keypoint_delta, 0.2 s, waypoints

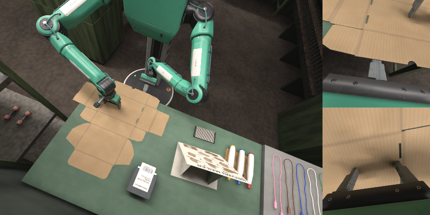R -181 849 411, 0 100 0, -94 0 34, 90. L 15 865 528, -26 67 -69, -94 0 35, 0. Base. Camera 864, 14 89 43, 99 -15 0

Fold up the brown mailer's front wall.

R501512500502500499494499502 L494464487504509509504509509 B500500500
